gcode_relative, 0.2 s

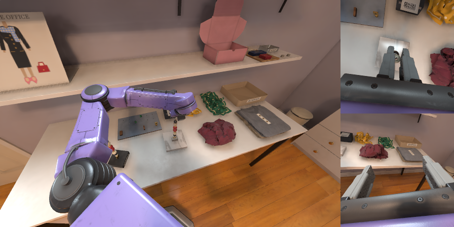R 317 -460 1159, 84 53 -12, 53 -76 38, 94. L 508 269 1076, 34 39 -86, 75 -66 0, 15. Head 34 45. Camera 118 46 1542, 59 40 -71, 56 -83 0

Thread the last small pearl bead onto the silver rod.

T2 G91 G1 X1.3 Y1.6 Z-5.3 A0.0 B0.0 C0.0 S0.0
